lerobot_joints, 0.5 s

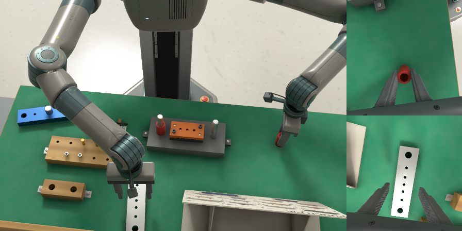R joints 97 16 -104 66 -79 81 49, 743 -103 917, 0 0 -100, -2 -100 0, 76. L joints 98 63 -106 112 -90 81 -55, 539 384 887, -1 0 -100, -98 22 0, 31. Torso joints 664. Base. Camera 1268 0 2117, -56 1 -83, 2 100 0
{"right_j1.pos": 96.7, "right_j2.pos": 16.4, "right_j3.pos": -103.9, "right_j4.pos": 65.6, "right_j5.pos": -79.3, "right_j6.pos": 81.4, "right_j7.pos": 48.9, "right_grip.pos": 59, "left_j1.pos": 98.2, "left_j2.pos": 63.4, "left_j3.pos": -105.8, "left_j4.pos": 112.1, "left_j5.pos": -89.8, "left_j6.pos": 80.8, "left_j7.pos": -54.7, "left_grip.pos": 24, "t1.pos": 664.4, "forward.pos": 0.0, "left.pos": 0.0, "turn_left.pos": 0.0}

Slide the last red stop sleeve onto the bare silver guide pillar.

{"right_j1.pos": 96.8, "right_j2.pos": 16.4, "right_j3.pos": -103.9, "right_j4.pos": 65.7, "right_j5.pos": -79.3, "right_j6.pos": 81.5, "right_j7.pos": 48.9, "right_grip.pos": 59, "left_j1.pos": 105.9, "left_j2.pos": 62.0, "left_j3.pos": -104.3, "left_j4.pos": 113.4, "left_j5.pos": -83.6, "left_j6.pos": 86.9, "left_j7.pos": -53.3, "left_grip.pos": 16, "t1.pos": 663.1, "forward.pos": -0.1, "left.pos": -0.1, "turn_left.pos": 0.0}
